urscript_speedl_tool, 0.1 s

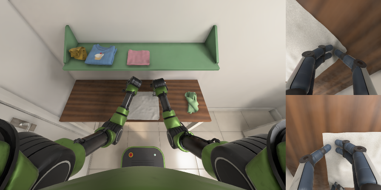R 104 799 510, 0 100 0, 6 0 -100, 9, tips 0 -14 145, 12 12 146, -12 12 146. L -95 800 507, 0 100 0, -59 0 81, 4, tips 0 11 145, 12 -9 146, -12 -10 146. Base. Camera 1616, 0 85 52, 100 0 0

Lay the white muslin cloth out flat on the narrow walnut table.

speedl(in_tool([0.000, 0.000, 0.000, 0.00, 0.00, 0.00]), a=5) # right
rq_move(255) # right
set_thumb([0.000, 0.015, -0.005]) # right
set_index([0.000, 0.000, 0.000]) # right
set_middle([0.000, 0.000, 0.000]) # right
speedl(in_tool([0.000, 0.000, 0.000, -0.01, -0.02, 0.00]), a=5) # left
rq_move(244) # left
set_thumb([0.000, 0.000, 0.000]) # left
set_index([0.000, 0.000, 0.000]) # left
set_middle([0.000, 0.000, 0.000]) # left
set_base([0.000, 0.000, 0.00])
